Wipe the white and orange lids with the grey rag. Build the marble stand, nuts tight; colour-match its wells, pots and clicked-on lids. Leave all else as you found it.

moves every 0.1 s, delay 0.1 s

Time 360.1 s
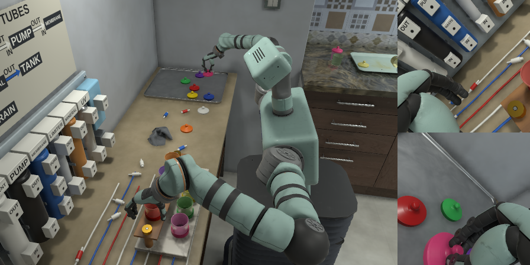C536 R512692668500600500407500536005t513528604i520546605m506546605e582635608 L469665388500600500599500485064t513499605i520423605m505422605e555634347

B484488568
B484489568
B485490563
B487491554
B490493542
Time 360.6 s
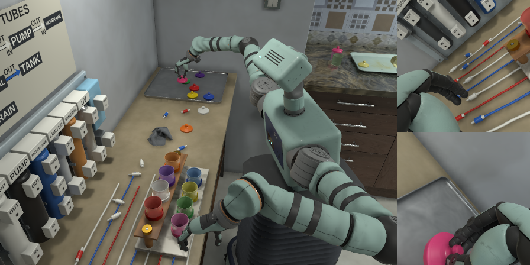C536 R475692648500600500401500511005t513528604i520546605m506546605e558635608 L504664366500600500599500510064t513499605i520423605m505422605e597634348

B493495528
B497498513
hold
hold
hold
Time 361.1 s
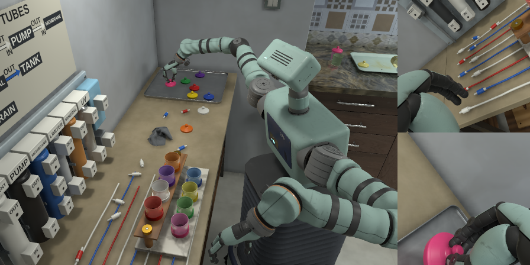C536 R463692639500600500400500502005t513528604i520546605m506546605e549635606 L517664361500600500598500519064t513499605i520423605m505422605e612634351

hold
Rt503516495
hold
hold
hold
